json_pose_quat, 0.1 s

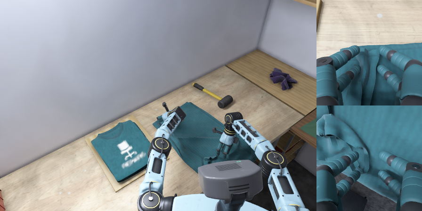R 547 -40 922, -30 10 -95, 88 -37 -31, 31, tips 19 -24 131, 19 23 131, -19 24 131, -19 -24 131. L 741 329 925, 47 48 -75, 72 -70 0, 29, tips 19 22 131, 19 -22 131, -19 -22 131, -19 22 131. Base. Camera -247 106 2049, 69 17 -71, 20 -98 -5
{"right": {"position": [0.547, -0.040, 0.922], "rotation": [0.126, -0.821, -0.549, 0.098], "gripper": 0.031, "thumb": [0.019, -0.024, 0.131], "index": [0.019, 0.023, 0.131], "middle": [-0.019, 0.024, 0.131], "ring": [-0.019, -0.024, 0.131]}, "left": {"position": [0.741, 0.329, 0.925], "rotation": [0.138, -0.861, -0.362, -0.328], "gripper": 0.029, "thumb": [0.019, 0.022, 0.131], "index": [0.019, -0.022, 0.131], "middle": [-0.019, -0.022, 0.131], "ring": [-0.019, 0.022, 0.131]}, "base": [0.000, 0.000, 0.000]}

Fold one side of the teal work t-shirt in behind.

{"right": {"position": [0.550, -0.042, 0.938], "gripper": 0.032, "thumb": [0.019, -0.023, 0.131], "index": [0.019, 0.024, 0.131], "middle": [-0.019, 0.023, 0.131], "ring": [-0.019, -0.023, 0.131]}, "left": {"position": [0.738, 0.327, 0.942], "rotation": [0.138, -0.862, -0.362, -0.328], "thumb": [0.019, 0.023, 0.131], "index": [0.019, -0.023, 0.131], "ring": [-0.019, 0.023, 0.131]}}
